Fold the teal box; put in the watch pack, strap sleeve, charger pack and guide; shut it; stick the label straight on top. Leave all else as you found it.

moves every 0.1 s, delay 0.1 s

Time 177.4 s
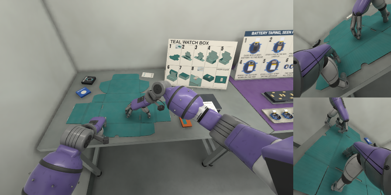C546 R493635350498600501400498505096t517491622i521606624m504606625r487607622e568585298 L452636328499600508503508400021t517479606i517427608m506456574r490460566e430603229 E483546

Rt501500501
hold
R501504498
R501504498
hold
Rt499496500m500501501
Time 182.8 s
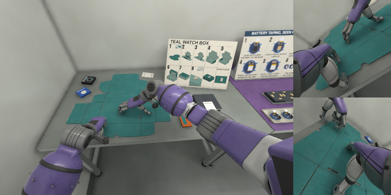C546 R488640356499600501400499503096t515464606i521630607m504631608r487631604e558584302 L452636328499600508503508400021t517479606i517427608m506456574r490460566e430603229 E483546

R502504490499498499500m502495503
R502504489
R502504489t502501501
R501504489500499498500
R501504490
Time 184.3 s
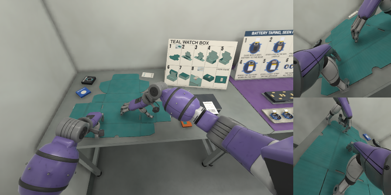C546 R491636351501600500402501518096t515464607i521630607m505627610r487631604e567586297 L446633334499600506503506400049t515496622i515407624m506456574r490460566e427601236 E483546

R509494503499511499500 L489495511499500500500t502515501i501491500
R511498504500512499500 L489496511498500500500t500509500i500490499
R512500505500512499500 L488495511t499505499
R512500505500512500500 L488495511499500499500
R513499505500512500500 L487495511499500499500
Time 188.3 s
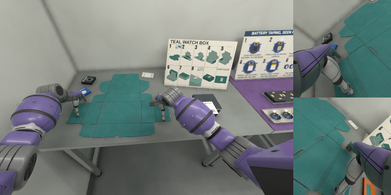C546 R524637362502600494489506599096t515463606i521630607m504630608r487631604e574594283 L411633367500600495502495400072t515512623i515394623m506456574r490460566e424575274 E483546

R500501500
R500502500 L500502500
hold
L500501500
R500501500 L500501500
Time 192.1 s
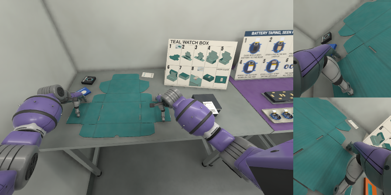C546 R524639362502600495489506599096t515463606i521630607m504631608r487631604e574594283 L411635367500600495502495400072t515512623i515394623m506456574r490460566e424575274 E483546

R500501500 L500502500
hold
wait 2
R500501499 L500501498
R500501497m501497501 L500501496
R500501495 L500501495i500501500
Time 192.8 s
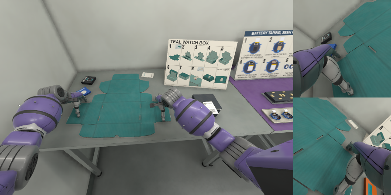C546 R524639362502600495489506599096t515463606i521630607m504631608r487631604e574595283 L411635367500600495502495400072t515512623i515394623m506456574r490460566e424575274 E483546

R500501494 L500501494
R500500495 L500501494i500503501
R501500495m500497502 L501501494
R501500495 L501501494i501504501
R500501494 L500501493i501506502
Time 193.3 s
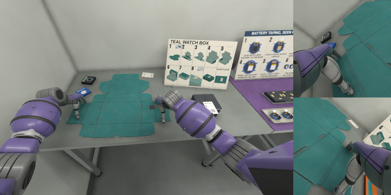C546 R524639360502600495489506599096t515463606i521630607m505630608r487631604e575595281 L411635364500600495502495400072t515512623i515392623m506456574r490460566e423578270 E483546

R500501494m499498501 L500501492i501508502
R500501494 L501501492i500509503
R500501494m499498501 L501501492i500510503
R500501493 L500501493i500511503
R501500493 L500502493i501511503
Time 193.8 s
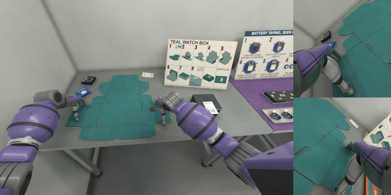C546 R524639357502600495489505599096t515463606i521631607m504630608r487631604e576596279 L411635361500600496502496400070t515512623i515396624m506456574r490460566e421582266 E483546

R501500494i500498501m500498502 L501502492i501511502
R500501495 L501502492
R500501494 L501502492i500508502
R501501494 L500502492
R501500494m501498501 L500502491
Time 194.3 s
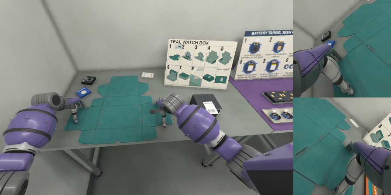C546 R524639353502600495489505599096t515463606i521630607m503631608r487631604e577596277 L411635357500600496502496400067t515512623i516402625m506456574r490460566e420584262 E483546

R500501494i501498501 L500501492
R500501494 L501501492
R500500494 L501501492
R500500493i500499501m501497502 L500502492i501504500
R500501493 L500501493i501503500
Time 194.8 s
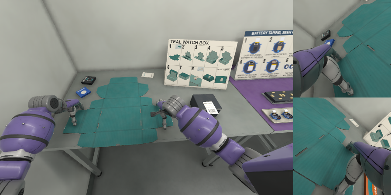C546 R524639350502600495489506599096t515463606i522629607m504631608r487631604e579597274 L411635353499600496502496400067t515512623i515404626m506456574r490460566e418587257 E483546

R500501494 L500501493i501502500
R500501494 L501501493
R501501494i499500500 L501501493i500502501
R501501494m500496502 L500501493i500503501
R500501494 L500501493
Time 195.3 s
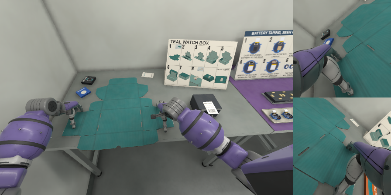C546 R525638347502600495489505599096t515463606i521629607m505631608r487631604e580597272 L412635349500600495502495400068t515512623i516402626m506456574r490460566e417588253 E483546

R500501494 L501501493
R500501494i500501500m499496502 L501501493
R501501493 L501501492
R501501493 L500501492
R501500494m500496502 L500501493i500503500
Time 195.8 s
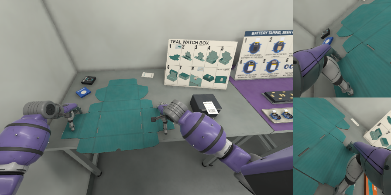C546 R525638344502600495489505599096t515463606i521630607m504631608r487631604e581597270 L412635345500600495502495400067t515512623i516403626m506456574r490460566e416590249 E483546

R500501494 L500501493
R500501494 L500501493
R500501494 L501500493i500503501
R500501494 L501500493
R500501494 L500501493i500504501
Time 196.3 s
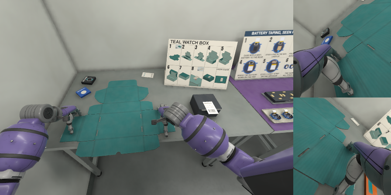C546 R525638341502600495489505599096t515463606i521630607m504630608r487631604e582598268 L412635342500600495502495400068t515512623i515403626m506456574r490460566e415591246 E483546

R501500494 L500501493
R501500494 L500501493
R501501494m501497501 L501501493
R500501494 L501501493
R500501494 L501501493
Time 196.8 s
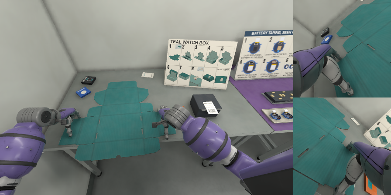C546 R525638338502600495489506599096t515463606i521630607m504630608r487631604e583598266 L412635338500600495502495400067t515512623i515404626m506456574r490460566e414591243 E483546

R500501494 L500501493
R500500493 L500501492
R500501493 L500501493
R500501494m500498501 L500501493i501503501
R500501495 L501501493
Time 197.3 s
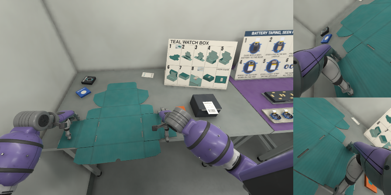C546 R525638334502600495489506599096t515463606i521630607m504630608r487631604e584598264 L412635334500600495502495400067t515512623i515403626m506456574r490460566e413592238 E483546

R500500494 L501500493
R501501494m500498502 L500500493
R501501494 L500501493
R500500494m500498502 L500501493i500502500
R500500495 L501501494
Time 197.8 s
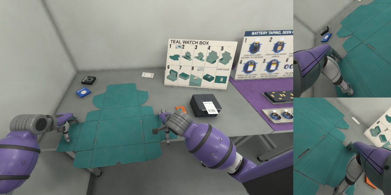C546 R525638331502600495489506599096t515463606i521630607m504631608r487631604e585598262 L413634331500600495502495400067t515512623i516403626m506456574r490460566e412593235 E483546

R500501497 Li500501500
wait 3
Rm500497502 Li500503500
Li500503501
Rm500496502
hold
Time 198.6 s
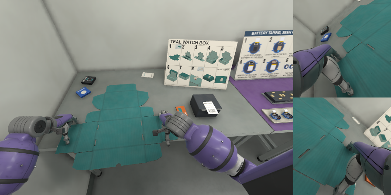C546 R525638330502600495489506599096t515463606i521630607m504631608r487631604e585598261 L413635330500600495502495400067t515512623i516403626m506456574r490460566e412593234 E483546

hold
Li500502500
Li500501500
hold
Li500501500
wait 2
Li500501500
Rm500496501
hold
Rm501496501
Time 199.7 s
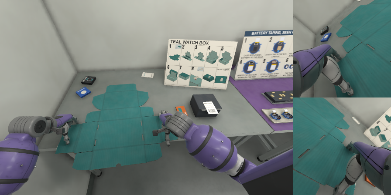C546 R525638330502600495489506599096t515463606i521630607m504630608r487631604e585598261 L413635330500600495502495400067t515512623i515403626m506456574r490460566e412593234 E483546

hold
Ri501499500 Li501502501
hold
Rm500497502 Li501503501
hold
Li500502500
hold
Rm500498502
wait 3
Li500503501
Rm500498501
Rm500499501
hold
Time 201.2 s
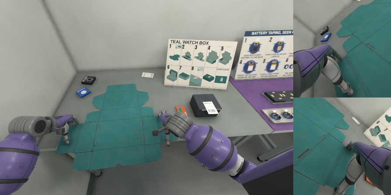C546 R525638330502600495489506599096t515463606i521629607m504630608r487631604e585598261 L413635330500600495502495400067t515512623i515403626m506456574r490460566e412593234 E483546

hold
hold
Rm501499501 Li500502500
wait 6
Rm500500501
Li501503501
hold
hold
Rm500499500
hold
hold
hold
Li500503500
hold
Rm501500500 Lt500495501i500504501
R499497500500497500500 L501496499501498500500t500488502i500500501
R498491500500493500500 L502490498504496500500t500485501i500498500
R497487500501489501500 L503485497505494500500t500486496
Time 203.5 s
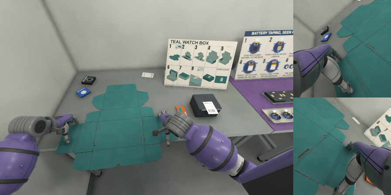C546 R525638330502600495487505599096t515463606i521629607m504630608r487631604e586598261 L413634329500600496503496400062t515507624i516404626m506456574r490460566e412593234 E483546

R498487500501488501500m499500500 L503485496505494500500t500489491i500495498
R495492499501489501500 L508489492506496500500t500488484
R490497500500490501500 L513495487506498500500t500491486
R488500501500489501500 L517499483506500501500t501489490
R488501502500489501500 L519500483507500501500t499498501i499504501r500500499
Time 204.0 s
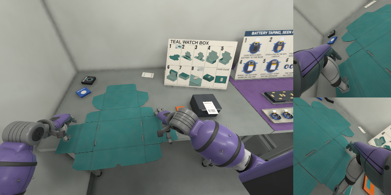C546 R522633330501600496468504595096t515463606i521629607m504630608r487631604e590594264 L416628326500600506511506401041t516486611i516403626m506456574r490460566e414596226 E483546

R488502501500489500500 L519500482507500501500t499502503i499496499r500501500
R487501501500489500500 L519500482506500501500t501498499i500501499r500501500
R488501501500490501500 L518500483506500501500t501499496i500505499r500500501
R488501501500490501500 L517501483506500500500i500509497
R488500501500489501500 L518501483506500500500t500499499i500510492
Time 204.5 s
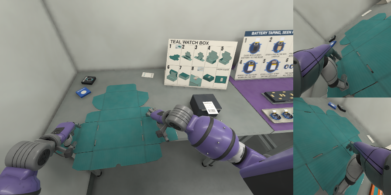C546 R516634331502600497449503586096t515463606i521629607m504630608r487631604e589593269 L426627317498598518511519402035t516481608i515405626m506456574r490460566e419599212 E483546

R488500501500489501500 L517500484506500501500t500497500i500511485
R488500502500490500500 L518501483507500501500i501511485
R487500501500490500500 L518501482507500501500i501510490
R487500501501489501500 L517501483506500501500t500496499i500503501m500500499r500500499
R487501501501489501500 L516500483506500501500t500502500i500496502m500500501
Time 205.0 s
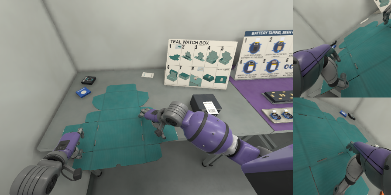C546 R509634332502600497433503574096t515463606i521629607m504630608r487631604e587592275 L436628308497595531511531405024t516479607i516423609m506456574r490460567e428600197 E483546

R488501501500490501500 L518500483506500500500t500501500i500502498m500500501
R488500501500490501500 L518501483506500500500i500500496m500500501
R488500502500489500500 L519501483506500501500i500502497
R488499502500489500500 L519501483507500501500i500503499
R488500501500490501500 L518500483507500501500t500493498i501509497m500500498r500500499
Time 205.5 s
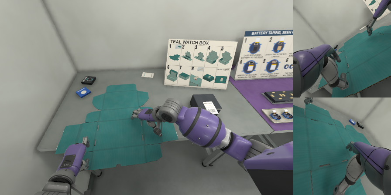C546 R502634333501600498418502557096t515463606i521629607m504630608r487631604e583591281 L446627298495590542510543410024t516479606i516424608m506456575r490460566e443597180 E483546

R488500501500490501500 L517501482506500501500t500501500i500501500m500500499
R487500501500489500500 L515506485505500501500t500499500i500502500r500500501
R488500502500489500500 L510512491504500500500t500503501i499497502m500500501r500500501
R488501502500489501500 L508515495504501500500
R488500502500490501500 L507516496504501500500i500499500
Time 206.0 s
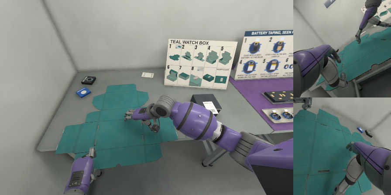C546 R496634334501600499409502542096t515463606i521629607m504630608r487631604e579590286 L453630291494586551510551414020t516478606i517428607m506456574r490460566e453593172 E483546

R488501500500490500500 L505516497502500500500
R488501500500490500500 L502515500
R490507500501489501500 L500514501
R493515500500489501500 L499514501
R496514500500492500500 L500510501
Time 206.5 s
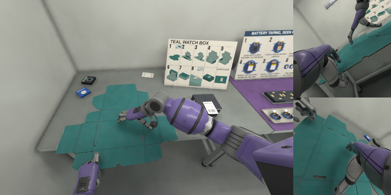C546 R489636334500600500402500521096t515463606i521629607m504630608r487631604e574589291 L455639290494584554509554416021t516479606i517427607m506456574r490460566e459594172 E483546

hold
hold
hold
hold
R500502500
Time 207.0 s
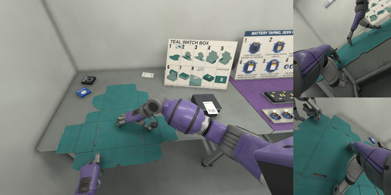C546 R488639334500600500401500516096t515463606i521629607m504630608r487631604e573589291 L455640291494584554509554416021t516479606i517427607m506456574r490460566e459594173 E483546

R500503500
R500504499
R500505499
R500505500
hold
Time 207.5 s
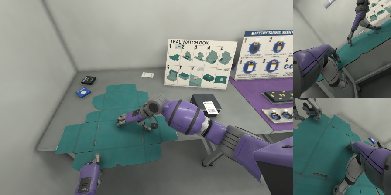C546 R488640334499600500401499516096t515463606i521629607m504631607r487631604e573590291 L455640291494584554509554416021t516479606i517427607m506456574r490460566e459594173 E483546

hold
R500505499m500500502
Rt500501501
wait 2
Rm500498502 L499500505
L498500510501500500500
L498500512
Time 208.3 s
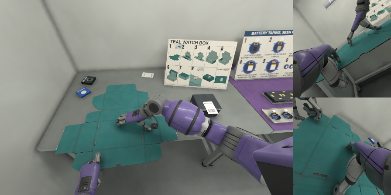C546 R488640334499600500401499516096t515463606i521629607m504632607r487631604e573590291 L455640292494584554509554416021t516479606i517427607m506456574r490460566e459594174 E483546

Rt500501501m500497503 L499500512
L498500512
L498500511500500501500
Rm500496503 L498496508499500501500
L499493503497500500500
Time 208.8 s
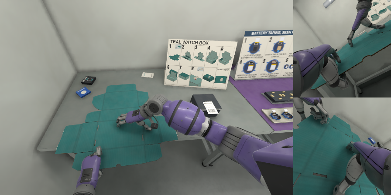C546 R488640334499600500401499516096t515463606i521629607m504632608r487631604e573590291 L454640298494584554509555417021t516479606i517427607m506456574r490460566e458598179 E483546

L499491501497500499500
L499491501497500499500
Rm500496503 L499490502495500499500
L499488503494500499500
R501505499t500502501m500495503 L499487504494500500500t500499499
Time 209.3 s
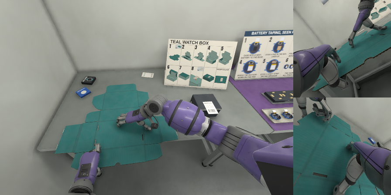C546 R488639334499600500401499516096t515463606i521629607m504632608r487631604e573590291 L454636298495588548510548413023t517480607i517427607m506456574r490460566e454598180 E483546

R501505499 L499488505493500500500
Rt500502502 L500488506493500499500t500498498
Rm501495503 L500488508493500499500
R502506499t500503503 L499489509493500499500
R502506498 L499489511493500499500
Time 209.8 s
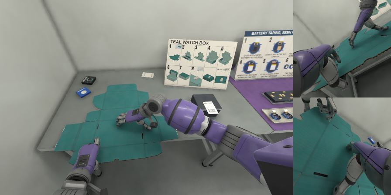C546 R488639335500600500401500516096t515463605i521629607m503631608r487631604e573589291 L453630301495593535510536407023t516480607i517427607m506456574r490460566e448602188 E483546

Rt500503503m502494503 L500490512493500499500
R502506498m503494503 L500490512493500499500t501497498
L500491513493500499500
R502505498m504494503 L500492513494500499500
L500495510496500499500
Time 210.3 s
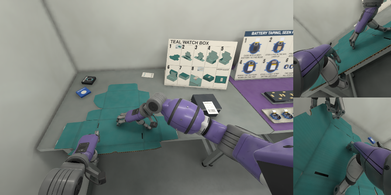C546 R488638335500600500401500517096t514463606i521630607m503630608r487631604e573589291 L453626306497597525510525404022t516479606i517427607m506456574r490460566e446605197 E483546

Rt501503503
hold
Lt502498499
Rm502496502
Rt502503503 Lt502498500
hold
Rm502497502
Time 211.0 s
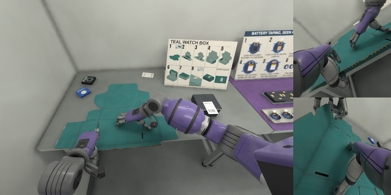C546 R488638335500600500401500516096t514464606i521629607m504629608r487631604e573589291 L453625307497597523510523403022t516479606i517427607m506456574r490460566e445606202 E483546

E501502
E513517
Rt502503502 Lt502497499 E531539
E545556
Rm502497502 E544555
Rt502503502
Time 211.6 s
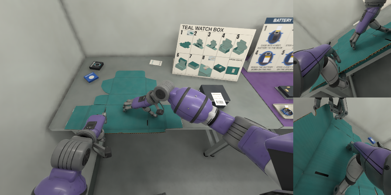C555 R501636338500600500404500528096t515464606i521629607m504630608r487631604e579587284 L462623315500597523498523403022t516479606i517427607m506456574r490460566e442604211 E490555

Rm502498502
hold
hold
Rt502502502 Lt503497499
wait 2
R500506498t503501502m502498501 Lt502497499
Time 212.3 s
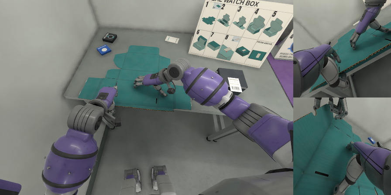C560 R508635339500600500406500535096t515464606i521629607m504630609r487631604e583586280 L468622319502597523491523403022t517479606i517427607m506456574r490460566e440602217 E494560

R500507498
R500508498 Lt501497499
hold
R501509497t502502501m501499501
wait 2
Rm501499502 Lt501496498
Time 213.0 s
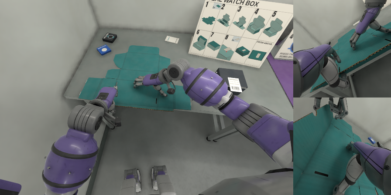C560 R508635339500600500406500535096t516463606i521629607m504630608r487631604e583586280 L468622319502597523491523403022t517479607i517427607m506456574r490460566e440602217 E494560

Rt501502502 Lt500496498
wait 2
L501497504499500500500
R500509498m500499502 L502495507498501500500
L502495508498502500500e494501516
L501496509497502500500
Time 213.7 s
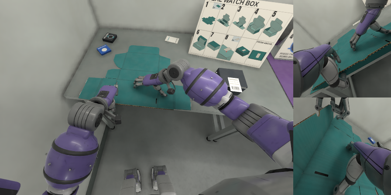C560 R508635339499600501406499535096t515463606i521629607m504630608r487631604e582586280 L469621321502598521489521403022t517479606i517427607m506456574r490460566e439603221 E494560

Rm501499502 L501496511496501500500
L502496513494500500500
R501509497t501501501 L502498515493500500500
L502499515493500501500
L501499510
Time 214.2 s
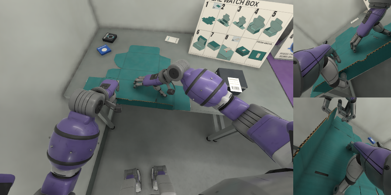C560 R508636339499600501407499535096t516464606i521629607m503631608r487631604e582586280 L469620326501599512488512401022t517479606i517427607m506456574r490460566e440604230 E494560

R501508498t500501501
R501509497
Rm502497503 Lt500497499
hold
R501509498m503497503
Lt499497499
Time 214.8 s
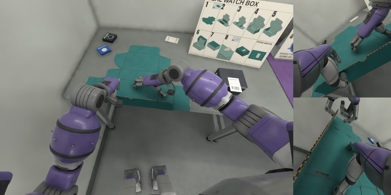C560 R508636339499600501407498536096t515463606i521629607m504631608r487631604e583586279 L470620327501599510488510401021t517478606i517427607m506456574r490460566e440604234 E494560

Rm503496503
Rt500501501 L500500503499500500500
L501501506498500500500
L502501509497501500500e494498514
L502502510497501500500t500498499e491497517
R501510497 L502502510496500500500e493497517
